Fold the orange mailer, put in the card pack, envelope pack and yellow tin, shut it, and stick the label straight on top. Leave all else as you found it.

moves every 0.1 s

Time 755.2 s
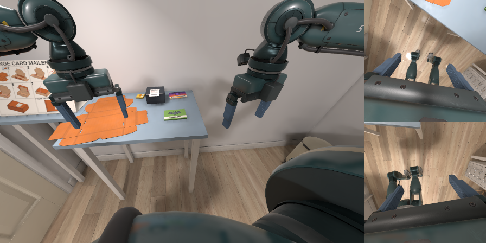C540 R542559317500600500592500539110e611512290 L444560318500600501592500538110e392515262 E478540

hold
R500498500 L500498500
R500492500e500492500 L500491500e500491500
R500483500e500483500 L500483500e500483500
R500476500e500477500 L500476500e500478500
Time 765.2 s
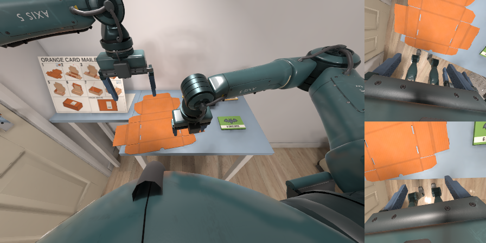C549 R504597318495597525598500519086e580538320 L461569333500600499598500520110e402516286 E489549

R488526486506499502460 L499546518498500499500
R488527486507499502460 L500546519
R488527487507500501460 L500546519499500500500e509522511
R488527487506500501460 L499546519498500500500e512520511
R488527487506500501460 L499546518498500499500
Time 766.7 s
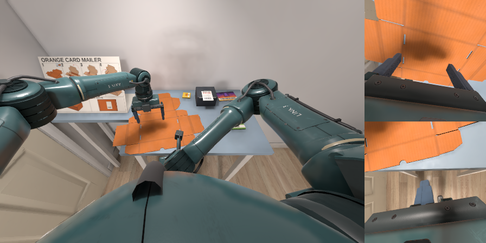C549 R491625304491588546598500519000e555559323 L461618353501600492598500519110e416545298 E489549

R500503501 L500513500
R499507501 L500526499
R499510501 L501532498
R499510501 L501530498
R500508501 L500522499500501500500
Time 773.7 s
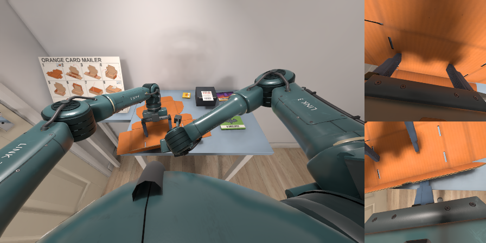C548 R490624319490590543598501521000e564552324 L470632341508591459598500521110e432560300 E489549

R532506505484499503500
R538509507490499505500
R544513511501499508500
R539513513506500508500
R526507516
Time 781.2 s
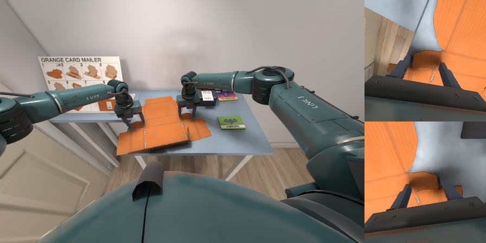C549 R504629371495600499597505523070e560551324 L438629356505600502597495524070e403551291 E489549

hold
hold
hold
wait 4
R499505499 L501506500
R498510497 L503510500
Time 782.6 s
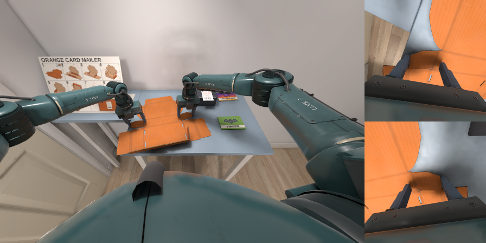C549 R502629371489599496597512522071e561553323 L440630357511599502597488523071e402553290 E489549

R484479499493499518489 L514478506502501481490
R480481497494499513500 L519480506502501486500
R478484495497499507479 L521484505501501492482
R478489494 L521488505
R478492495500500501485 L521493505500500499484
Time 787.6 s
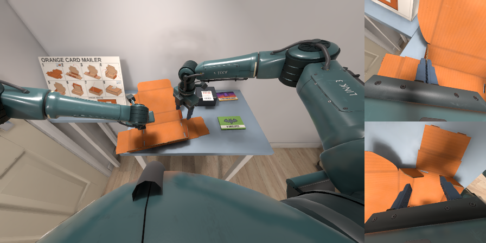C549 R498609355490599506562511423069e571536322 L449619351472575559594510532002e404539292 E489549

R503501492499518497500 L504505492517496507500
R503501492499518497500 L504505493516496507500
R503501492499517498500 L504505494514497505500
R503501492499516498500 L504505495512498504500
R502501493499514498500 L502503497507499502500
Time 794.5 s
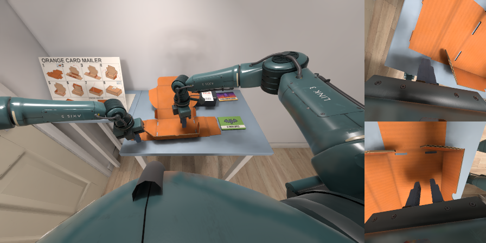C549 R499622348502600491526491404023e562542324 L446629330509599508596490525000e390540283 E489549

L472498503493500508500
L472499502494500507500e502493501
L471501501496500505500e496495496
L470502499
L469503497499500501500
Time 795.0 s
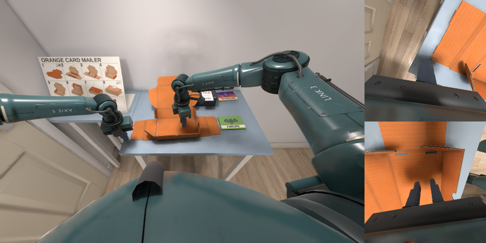C549 R499622348502600491526491404023e562542324 L431629331500600501597500526000e388538281 E489549

L470505495
L473504497
L476504497
L481505498
L486507498
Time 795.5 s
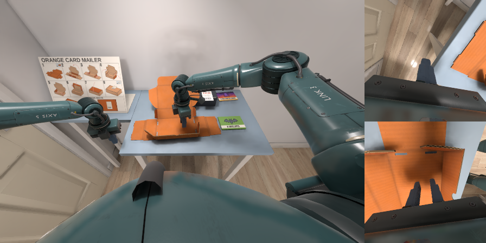C549 R499622348502600491526491404023e562542324 L418632329499600501597501526000e382539274 E489549

L492510499
L497511499
L500508500
hold
hold
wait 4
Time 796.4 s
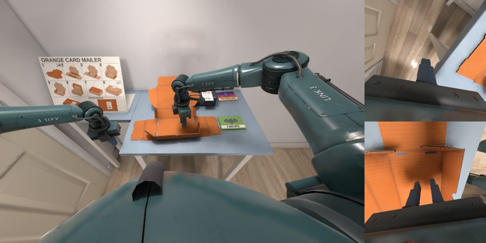C549 R499622348502600491526491404023e562542324 L417635329499600500597501526000e382542274 E489549

L500500499
hold
hold
hold
R502502503501505501526 L500493500
R505505506502511502500 L500486500
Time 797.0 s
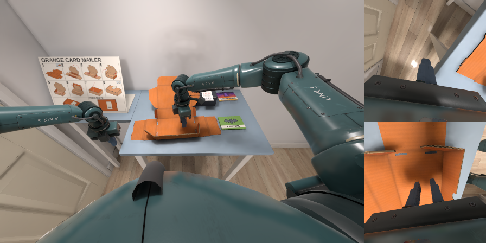C549 R499622349502600492523492403028e563542324 L417634329499600500597501525000e382541274 E489549

R507506509503514502500 L501481500
R507507510503516502500 L502482498501500500500
R507507510503516503500 L506485496503500499500e496489494
R507508510504516503500 L510488493504501499500
R506508509504515503500 L513493490505500500500
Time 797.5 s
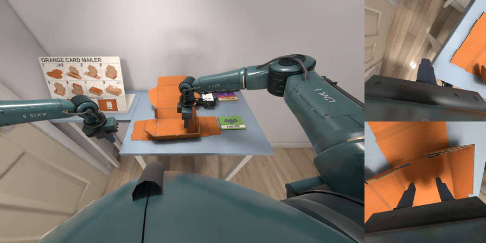C549 R502626354496600498496497400049e567544323 L419626327500600504597499525000e379536271 E489549

R505510508503514502500 L514498489506500500500
R504513505502509502500 L517500487507500499500
R502514503501504501500 L518501486508501499500
R501512501 L520501485508501499500
R498509499 L520501484508500500500
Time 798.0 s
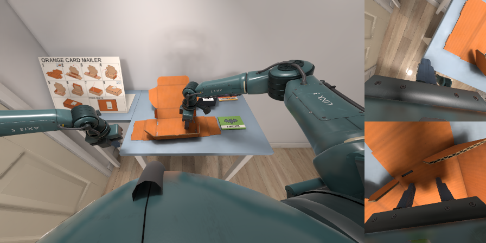C549 R504631357493600501481500402050e568547323 L428625320501599517597495524000e377535267 E489549

R492509493500498500500 L520501484508500499500
R484509487500496500500 L520501486508501499500
R477509482500494500500 L519501486508501499500
R475509480500494500500 L519500486508500499500
R476509479500494500500 L518500488508500499500
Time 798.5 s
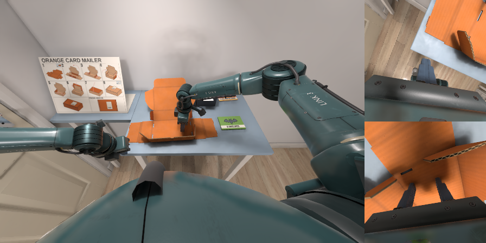C548 R497631352494600501488500401048e563547324 L439625312503595531597489522000e376539267 E489549

R477509480500494501500e483501502 L516500489507500499500
R477509480500494501500e485501501 L513501491505500499500
R479509482500495501500 L509501493504500500500
R486509487
L501500499
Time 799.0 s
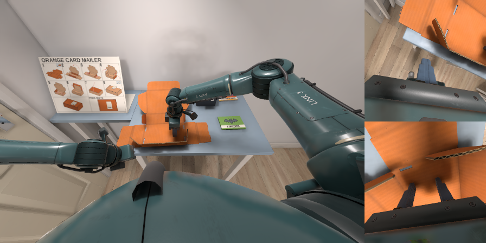C548 R488631344494600500496499400048e557547325 L445625307504592540597487521000e377542268 E489549

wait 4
L499501501
hold
L499501501
hold
hold
L498503510500504500500e501497502
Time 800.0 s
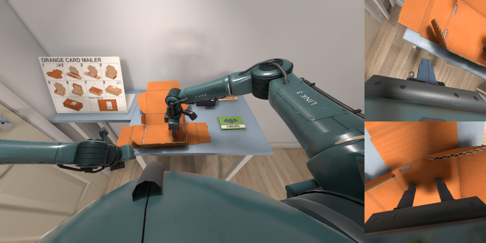C548 R487631344494600500496499400049e557547325 L445625307504592540597487520000e377542268 E489549

L496507520500507500500e502495503
L495510529500509500500e503497505
L495510531500510499500e502503503
L495506527500507499500e501504501
L495502522499503500500e503501504
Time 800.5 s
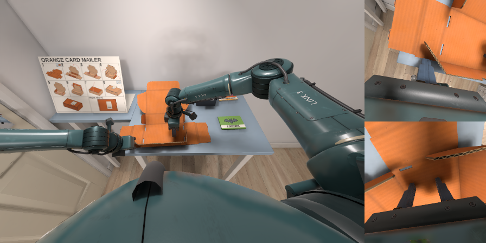C548 R487631344494600500496499400049e557546325 L442629321510592539599486506000e378542269 E489549

L499501521494501500500
L504501523489502499500
L510500522487502499500
L515499518487502499500
L520500513487502499500
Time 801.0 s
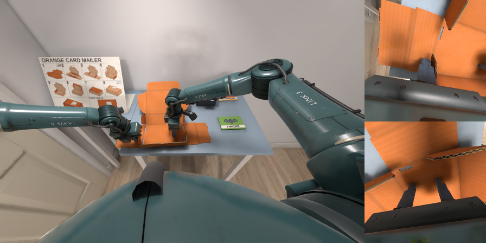C548 R487631344494600500496499400049e557547325 L447629332512597520599487506000e386539280 E489549

L522500507487502499500
L522501501487502499500
L520500497489501499500
L517500494493501499500
L514500491497500499500
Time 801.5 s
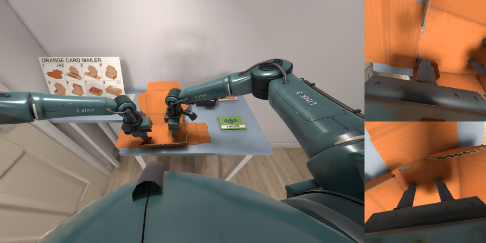C548 R487631344494600499496499400049e557547325 L457629331513599502599487506000e396541288 E489549

L511501490
L507501491e502495501
L503501495
L501500499
hold
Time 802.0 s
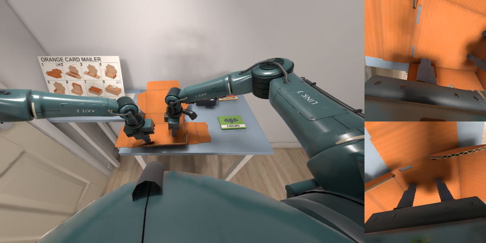C548 R487630344494600500496499400049e557546325 L460628328513599502599487506000e397539288 E489549

L499500501
L494501506
L489501512
L484501513503500500500
L481501510506500501500
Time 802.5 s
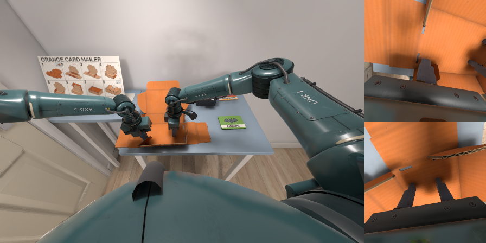C549 R487631344494600500496499400049e557546325 L455629332513599505599486506000e396540288 E489549

L477501506505499501500
L476501504
L474500509497500499500
L474500515494501499500
L480505514495501499500
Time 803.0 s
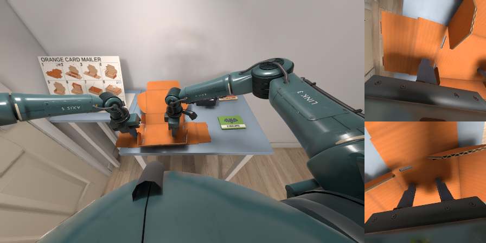C548 R487631344494600500496499400049e557546325 L442629337513599503599486506000e391541283 E489549

L490511508
R499507497 L497512503
R499506497 L499508500
R499506497501498501500 L500504497500498500500
R499506497500495500500 L501504492499495500500
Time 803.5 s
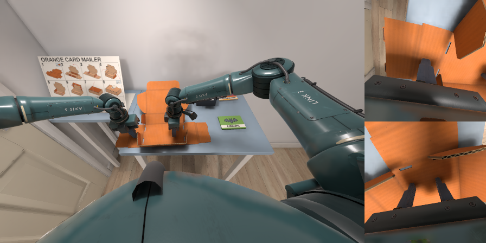C549 R487630344493600500498500400049e557546325 L440632338514599503599486508000e391543284 E489549

R499506498500493500500 L502504487499493501500
R500506498500491500500 L504505483499491501500
R501506499500491500500 L505505482499491500500
R501506500500491500500 L505505483499491499500e495496496
R501506501501493500500 L505505486499493499500
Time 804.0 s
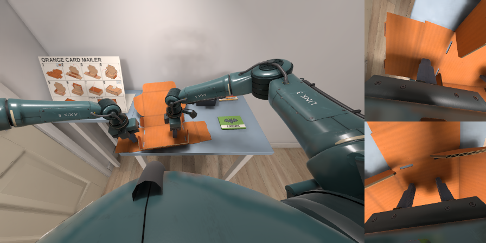C548 R487631343494600498513499401050e557547325 L442632331513599505597486522000e389542282 E489549

R501506501501495500500 L504505490499495500500
R501506501501497500500 L503505493
hold
hold
hold
R501495501 L501487497504501502500
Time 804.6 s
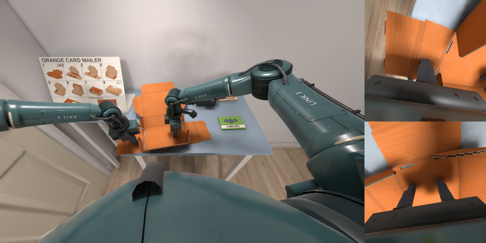C548 R487631343494600498516499401050e557547325 L443633330512599506596487525000e388541281 E489549

R501483501 L501469497509501505500
R500469501 L501455500513501507500
R499463500 L501454501514501508524
R500465500 L502464509514501508500e504475498
R502470500500500500523 L505476518513501507500
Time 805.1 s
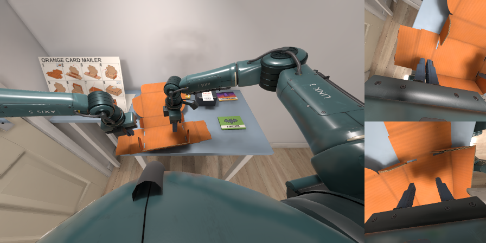C549 R487617343494600499516500401049e560539324 L443613330501596527598493521009e386528277 E489549

R509477501500499499500 L509489528512501507500
R515483501501498498500 L511499536512501507500
R522489502502496497500 L510508536510501506500
R526493502502495497500 L507513530508501504500
R525496501502496497500 L502518521
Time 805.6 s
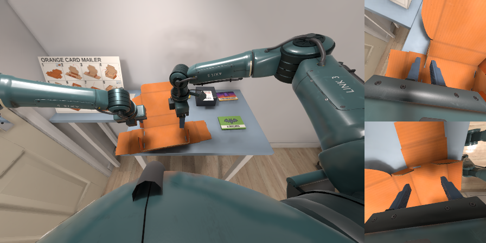C549 R495608343496600501520502402072e568533323 L448612345492590543598500519024e396528286 E489549

R520497501502497497500 L499520513
R512498501 L498514507
hold
L500500500
L500500499500500500488
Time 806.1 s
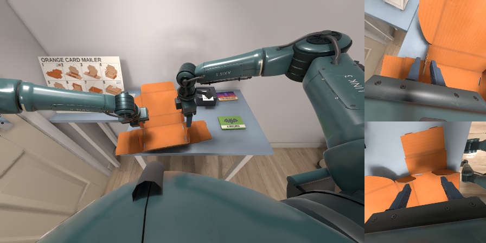C549 R502607344499600503524504403072e572532322 L448618350491589546598500518024e398532288 E489549

L500500500
hold
hold
L500500500500500500488
hold
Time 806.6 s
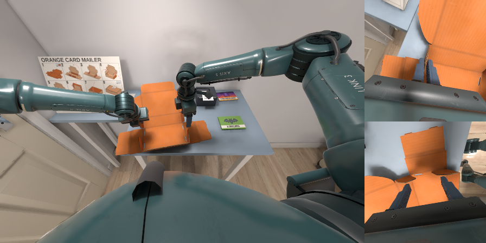C549 R502607344499600503524503403072e572532322 L448618350491589546598500518008e398532288 E489549

hold
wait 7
L501500499
hold
hold
hold
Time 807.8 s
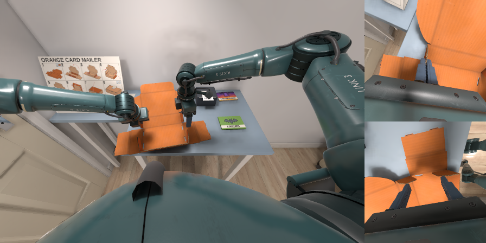C549 R502607344499600503524503403072e572532322 L448618350491589546598500518002e398532288 E489549

R500502500 L500501497504499503500
R499503499 L501503494509497505500
R499503499 L503504492514496507500
R499502499e498497500 L504504492515495508500
R500503500 L504505493515495508500
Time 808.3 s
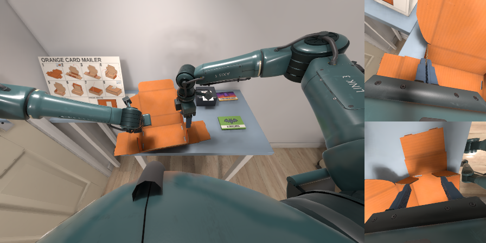C549 R502608343499600503524503403072e571532322 L449619347481577560597505524002e401535290 E489549

R500502500500499500500 L504505493515495507500
R500502500 L503505494513496505500
R499502499 L502505496511497504500
L501504498506498502500
hold
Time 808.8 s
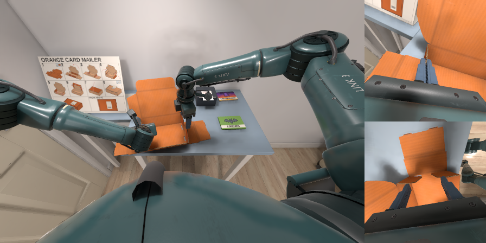C549 R501609343499600503525503403072e571532322 L451620344470560574594507532002e408542294 E489549

L500502500499500500500
hold
R500502501
R501508500500499500500
R501515499499498500497
R501517499499498500500
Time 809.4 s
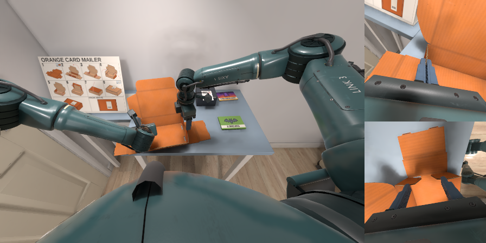C549 R501611343499600503526503403072e571534322 L451620344470560574594507533002e408542294 E489549

R500514501 L500502500499500500518
R500509500 L500500501
R499507498500500499496 L500497500
R499508498499501499500 L502490493
R498508497499501500489 L504486485499500499500
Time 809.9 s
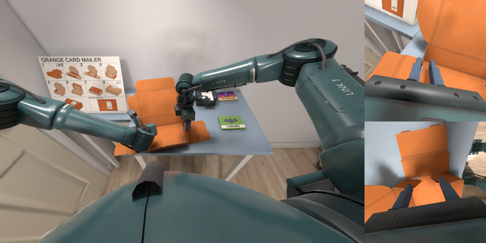C549 R501616343500600503527503404064e569536323 L451619343470560574594508532020e407541294 E489549

R498511496498501500500 L500488484495501498500
R498511496497502499487 L492493487491501497500
R498512496496502498500 L485497491489501496500
R498512496495503498490 L481500493487501496500
R498514496493503498500 L478501494485501495500
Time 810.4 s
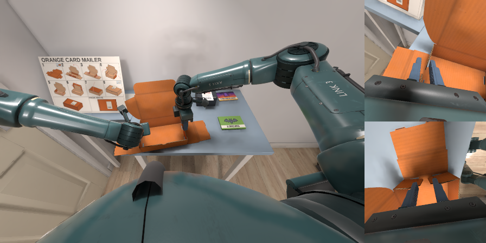C548 R500618343501600499524499403035e567538324 L447615337474571566595507530020e398534289 E489549

R499512496493503498493 L476501493483502494500
R500513498495502499500 L475501492482502493500
R501510498 L475501492482502493500
L475501493482502494500e479498478
L475501493482502494500e480502479
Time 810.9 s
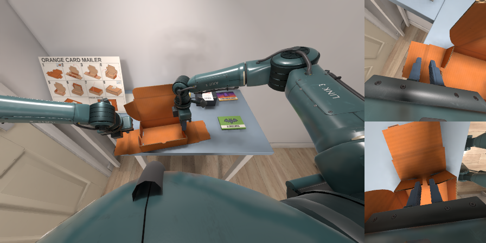C548 R499619342501600492520492402021e565540324 L433615332485591539597505525020e385529276 E489549

R502509499 L475502492482502494500e485501483
L476501492483502494500e490499487
L478501493483502494500
L479502493485502494480
L483508494487502495500
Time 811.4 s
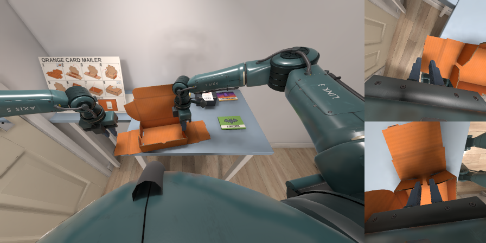C548 R499620342501600492520492402020e565540324 L420616328496599510598502521017e379530269 E489549

L486516495490501497500
L492528498494500498500
L497537500
L500538501
L500533501
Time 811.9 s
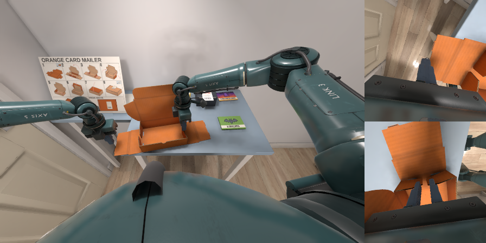C548 R499620342501600492520492402020e565540324 L417630327500600501598500520000e380538272 E489549

L500519501e505507507
L500507501
hold
hold
hold
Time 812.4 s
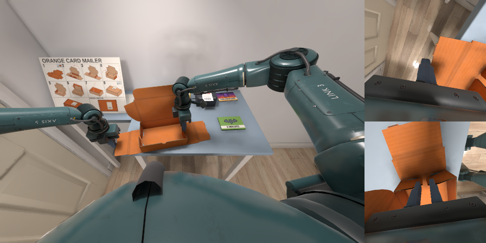C548 R499620342501600492520492402020e565540324 L417636327500600501598500520000e381540274 E489549

hold
L500500501
hold
L500500502
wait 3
L505501502499501500500
L509501503499501499500
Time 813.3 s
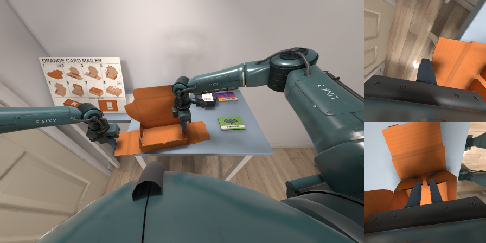C548 R499620342501600492520492402020e565540324 L417636328500600501598500519000e382540274 E489549

L507497503500500496500
L507492502501500492500
L505487502502500490500
L505484502502500490500
L509478503503500487500
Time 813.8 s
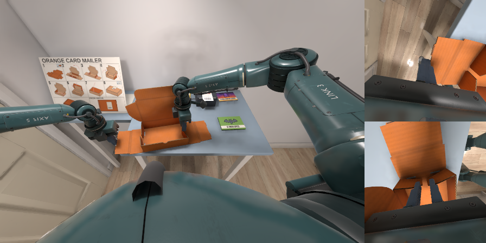C548 R499621342501600492520492402021e565540324 L420631328512599502597488519000e379540270 E489549

L514474503503501483510
L517473504504500481509
L519475504504500481519
L520481505504500482500
L522487505503500482528
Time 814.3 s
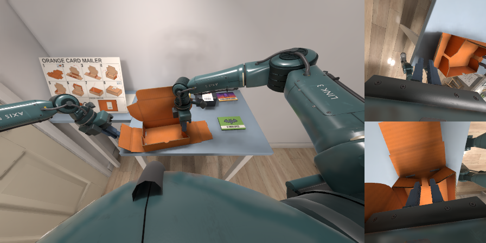C548 R499621342501600492520492402023e565540324 L428618330542590508589457517016e373542262 E489549

L523496505503500483500
L523503506503500484533
L520509505503500485500
L516511504503500486500
L509508503502500491500
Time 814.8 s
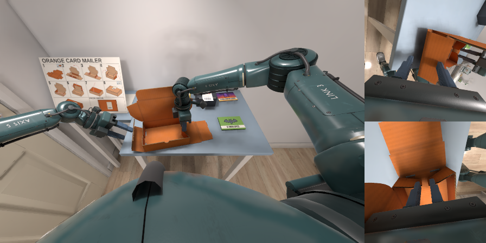C548 R499621342501600492520492402022e565540324 L438619332566574513573433514058e373551260 E489549

hold
hold
hold
L511504504e504498509
L520507506500500501500
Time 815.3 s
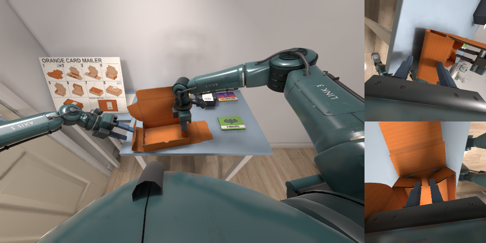C548 R499621342501600492520492402022e565540324 L441620333568572513571430513058e374552262 E489549

L520505507500499505500
L513501506501497508500
L510499505501497510500
L510499504502497510497
L511499505503496511500
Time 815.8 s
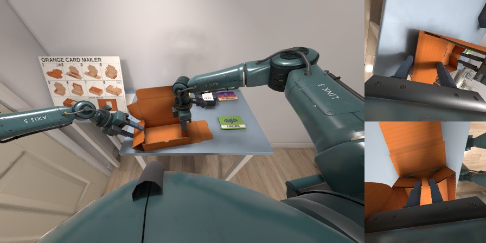C548 R499620342501600492520492402022e565540324 L448620335558580517579440515055e377546268 E489549

L510500505503496511500
L510500506503496511500
L510501506504496511497
L509501506505496510500
L507502505505497510500
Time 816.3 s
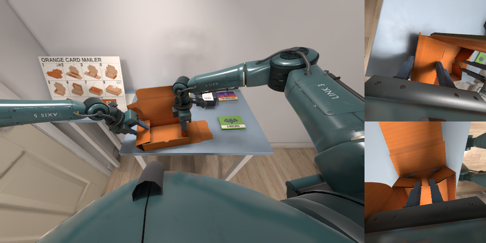C548 R499620342501600492520492402022e565540324 L453619337540588527588455517053e383535276 E489549

L506503505505497510500e512493512
L505503506506496510497e511498511
L504504506506496509500
R502506499500500499500 L502505505507497508500
L501507505507497508500
